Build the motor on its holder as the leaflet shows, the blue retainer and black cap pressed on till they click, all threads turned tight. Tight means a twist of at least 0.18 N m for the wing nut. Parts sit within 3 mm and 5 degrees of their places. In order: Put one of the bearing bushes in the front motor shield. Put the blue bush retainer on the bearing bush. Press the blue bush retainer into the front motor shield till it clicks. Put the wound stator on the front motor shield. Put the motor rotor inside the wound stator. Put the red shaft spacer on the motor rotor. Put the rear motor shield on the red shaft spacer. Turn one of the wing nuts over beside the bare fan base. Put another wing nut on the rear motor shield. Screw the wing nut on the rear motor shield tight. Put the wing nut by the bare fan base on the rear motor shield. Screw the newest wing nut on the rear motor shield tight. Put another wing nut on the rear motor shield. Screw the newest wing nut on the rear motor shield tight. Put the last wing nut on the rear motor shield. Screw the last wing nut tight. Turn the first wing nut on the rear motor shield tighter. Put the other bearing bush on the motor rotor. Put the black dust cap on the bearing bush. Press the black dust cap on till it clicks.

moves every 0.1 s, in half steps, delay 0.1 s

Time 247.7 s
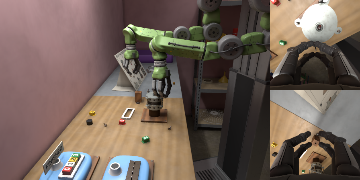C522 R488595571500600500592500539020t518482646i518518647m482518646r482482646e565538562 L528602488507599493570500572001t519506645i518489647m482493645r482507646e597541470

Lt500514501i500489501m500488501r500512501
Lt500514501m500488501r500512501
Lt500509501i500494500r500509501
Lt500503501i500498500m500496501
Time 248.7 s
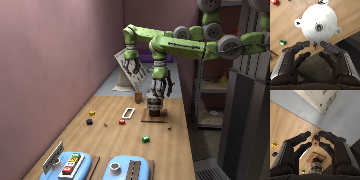C522 R488595571500600500592500539020t518482646i518518647m482518646r482482646e565538562 L528602488508599493568500573026t519521647i518479647m482479647r482520646e597541470

L500500503499378502500
L502500504500378500500
L502498504500378500500
L502498504500378500500
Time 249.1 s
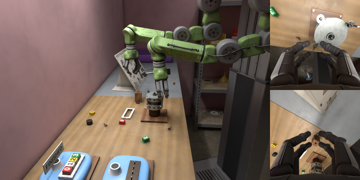C522 R488595571500600500592500539020t518482646i518518647m482518646r482482646e565538562 L528602489511599501489500599026t519521647i518479647m482479647r482521646e596545469

L500498503500376500500
L499500502500376500500
L499500502500378500500
L499500502500378500500
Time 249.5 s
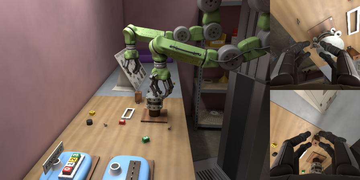C522 R488595571500600500592500539020t518482646i518518647m482518646r482482646e565538562 L527602490507599508422500563026t519521647i518479647m482479647r482521646e597551468

L498498499500378500500
L498498499500378500500
L498498499500376500500
L497498497500376500500
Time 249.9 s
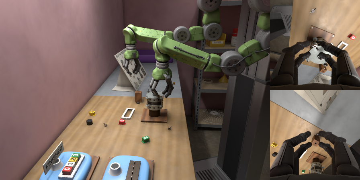C522 R488595571500600500592500539020t518482646i518518647m482518646r482482646e565538562 L526602491497599510405500470026t519521647i518479647m482479647r482521646e600558467

L498500496500378500500
L499500494500378500500
L499498494500376500500
L501498496500376500500
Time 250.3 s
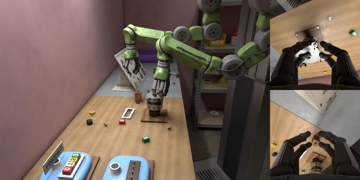C522 R488595571500600500592500539020t518482646i518518647m482518646r482482646e565538562 L525602490490599504463500407026t519521647i518479647m482479647r482521646e602562467

L502500494500378500500
L504500495500378500500
L504498495500378500500
L504498495502376501500
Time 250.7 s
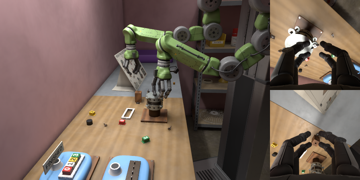C522 R488595571500600500592500539020t518482646i518518647m482518646r482482646e565538562 L525602489491599496539500408026t519521647i518479647m482479647r482521646e601565469

L507500495502376501500
L508500496500378500500
L507498498500378500500
L506498499500378500500t500497500i500503500m500503500r500498500
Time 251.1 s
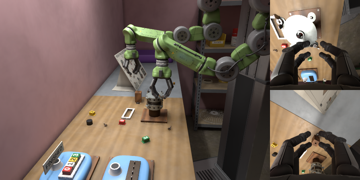C522 R488595571500600500592500539020t518482646i518518647m482518646r482482646e565538562 L526602488498599490599500483026t519521647i518479647m482479647r482521646e597565471

L508500496500378500500t500495500i500505500m500506500r500496500
L511500496500386500500t500495500i500505500
L510498498500428500500t500495500i500505500m500506500r500496500
L504498498502472501500t500495500i500505500m500506500r500496500
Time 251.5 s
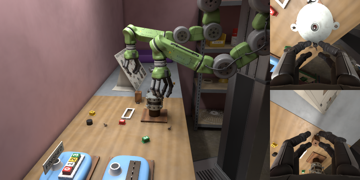C522 R488595571500600500592500539020t518482646i518518647m482518646r482482646e565538562 L528602488506599491579500561017t519516647i518483647m482484647r482517646e594562471

Lt500495500i500505500m500506500r500496500
L501498498500500500500t500495500i500505500m500506500r500496500
Lt500495500i500505500m500506500r500496500
Lt500495500i500505500m500506500r500496500
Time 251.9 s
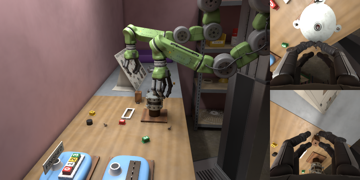C522 R488595571500600500592500539020t518482646i518518647m482518646r482482646e565538562 L528602488507599492576500565005t519510647i518489647m482491647r482513646e594561471

L504500498500508500500t500495500i500501500r500496500
L501500498500550500500r500496500
L498500496500594500500t500500499r500495500
L497500497500618500500t500501500r500495500
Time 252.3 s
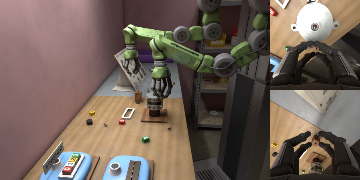C522 R488595571500600500592500539020t518482646i518518647m482518646r482482646e565538562 L527602487506599491584500554002t519506647i518488648m482495647r482510647e595561471

L496500499500622500500t500491496i500516493m500514493r500488494
L496500502500624500500t499473484i500540474m500538472r500465475
Re497502500 L496500502500624500500t499461468i500554450m500551447r500451451e519492492
L496498502502622501500t499459462i500554442m500553438r500449443
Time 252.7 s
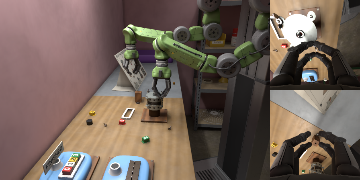C522 R488595571500600500592500539020t518482646i518518647m482518646r482482646e565538562 L526602487496599490592500460000t519503646i518491646m482497646r482506646e598561470

L495498503502622501500t500460463i500553444m500552440r500450445
L496498505500622500500r500450446
L498496506500622500500t499461464
L501496508500622500500t499461465
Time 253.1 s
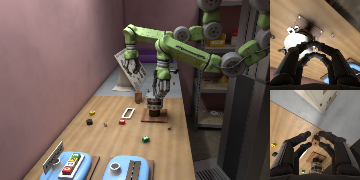C522 R488595571500600500592500539020t518482646i518518647m482518646r482482646e565538562 L524602488490599497528500404000t519502645i518491646m482497646r482505644e602560468

L504496508500624500500
L505496507500624500500
L506496505500622500500
L509496505500622500500
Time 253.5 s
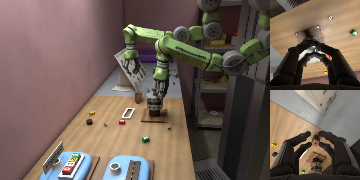C522 R488595571500600500592500539020t518482646i518518647m482518646r482482646e565538562 L525602490492599506443501418000t519502645i518491646m482497646r482505644e603558467

L510496503500622500500
L510496500500624500500
L510496500500624500500
L511496499500624500500
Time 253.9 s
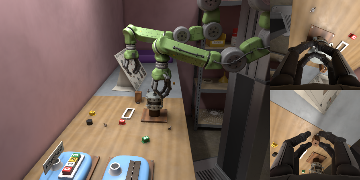C522 R488595571500600500592500539020t518482646i518518647m482518646r482482646e565538562 L526602491500599510400501492000t519502645i518491646m482497646r482505644e601554467

L511496496500622500500
L509496495499622502500
L509496492500624503500
L508496491502624501500
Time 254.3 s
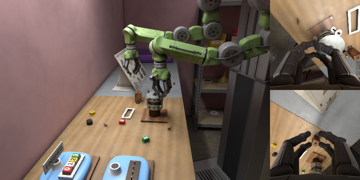C522 R488595571500600500592500539020t518482646i518518647m482518646r482482646e565538562 L528602491508599507430501571000t519502645i518491646m482497646r482505644e598548468

L506496489500624500500
L503496490499624502500
L502496488499622502500e498488506
L500496490502622501500
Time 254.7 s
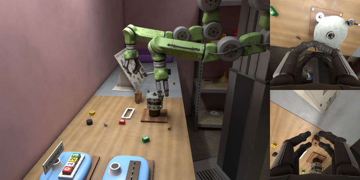C522 R488595571500600500592500539020t518482646i518518647m482518646r482482646e565538562 L528602489511599498512500599000t519502645i518491646m482497646r482505644e596542469

L498496490502614501500t499468476i500546462m500546459r500457464
L498496493500574500500t500488494i500519491m500519490r500482491
L501496496499530502500t500501500i500500501m500500501r500499500
Li500499500m500499500r500501500
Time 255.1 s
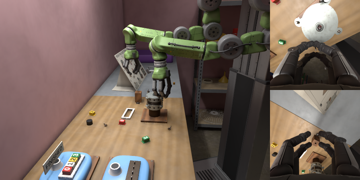C522 R488595571500600500592500539020t518482646i518518647m482518646r482482646e565538562 L528602488508599492570500572000t519503646i518491647m482496647r482506645e597540470

L501498498t500501499i500499499m500499499r500501499
Lt500501499i500498499m500499499r500501499
Lt500505499i500495499m500494499r500504499
Lt499513500i500489500m500487500r500511501
Lt499514501m500487500r500512501
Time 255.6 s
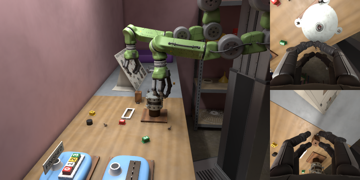C522 R488595571500600500592500539020t518482646i518518647m482518646r482482646e565538562 L528602488507599492570501571004t520507645i518488646m482493646r482509645e597540470

Li500494500
Lt500504501m500495500
hold
hold
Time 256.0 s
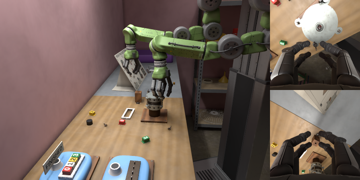C522 R488595571500600500592500539020t518482646i518518647m482518646r482482646e565538562 L528602488507599492570501571027t519521646i518479646m482480646r482520646e597540470

hold
L503498503501452498500
L502500507501402498500
L501500506500378500500
L502500504502378501500
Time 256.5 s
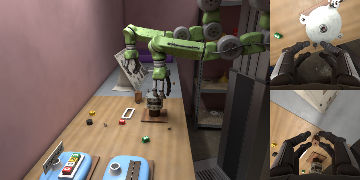C522 R488595571500600500592500539020t518482646i518518647m482518646r482482646e565538562 L528602489510599496543500590027t519521647i518479646m482479646r482521646e596542470

L502498504502378501500
L503498503500378500500
L500498503500376500500
L500500503500376500500
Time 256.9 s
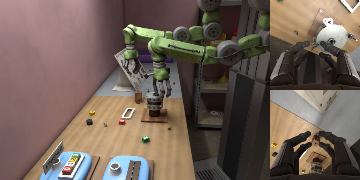C522 R488595571500600500592500539020t518482646i518518647m482518646r482482646e565538562 L528602490509599505458500591027t519521647i518479646m482479646r482521646e597547468

L499500502500378500500
L499498502500378500500
L497498500500378500500
L498500499500378500500
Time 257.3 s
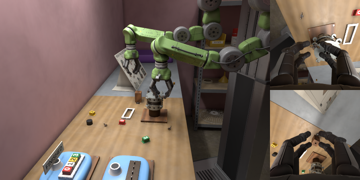C522 R488595571500600500592500539020t518482646i518518647m482518646r482482646e565538562 L527602491502599510403500524027t519521647i518479646m482479646r482521646e599554467

L498500499500376500500
L498498499500376500500
L498498496500376500500
L499500494500378500500
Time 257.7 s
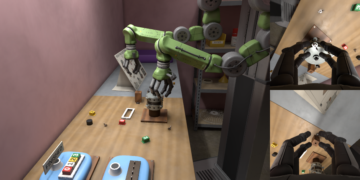C522 R488595571500600500592500539020t518482646i518518647m482518646r482482646e565538562 L526602491494599508414499449027t519521647i518479646m482479646r482521646e602560467

L499500494500378500500
L499498494500378500500
L502498494500376500500
L504498495500376500500
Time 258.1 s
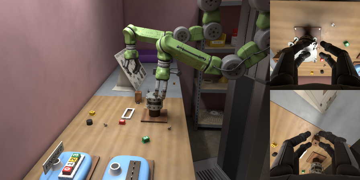C522 R488595571500600500592500539020t518482646i518518647m482518646r482482646e565538562 L525602489490599501484499401027t519521647i518479646m482479646r482521646e602563468

L504500495502378501500
L504500495502378501500
L507498495500378500500
L505498497500378500500
